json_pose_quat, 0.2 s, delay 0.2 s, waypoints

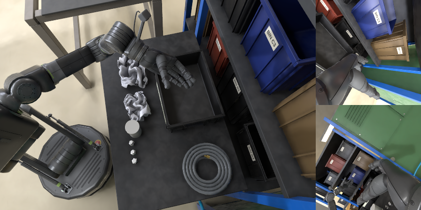R 446 -63 373, -10 98 15, 99 10 3, 96, tips 15 -12 123, 21 106 124, 4 106 125, -13 107 122, -28 104 102. L 529 493 431, 89 -45 -3, -34 -71 62, 96, tips 15 12 123, 21 -106 124, 4 -106 125, -13 -107 122, -28 -104 102. Camera 645 242 968, -23 27 -93, 84 55 -5
{"right": {"position": [0.446, -0.063, 0.373], "rotation": [0.556, -0.429, -0.490, -0.516], "gripper": 0.096, "thumb": [0.015, -0.012, 0.123], "index": [0.021, 0.106, 0.124], "middle": [0.004, 0.106, 0.125], "ring": [-0.013, 0.107, 0.122], "little": [-0.028, 0.104, 0.102]}, "left": {"position": [0.529, 0.493, 0.431], "rotation": [0.374, 0.713, 0.073, 0.589], "gripper": 0.096, "thumb": [0.015, 0.012, 0.123], "index": [0.021, -0.106, 0.124], "middle": [0.004, -0.106, 0.125], "ring": [-0.013, -0.107, 0.122], "little": [-0.028, -0.104, 0.102]}}

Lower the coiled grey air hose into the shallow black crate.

{"right": {"rotation": [0.556, -0.428, -0.490, -0.517]}, "left": {"position": [0.609, 0.484, 0.339], "rotation": [0.376, 0.731, 0.082, 0.564]}}
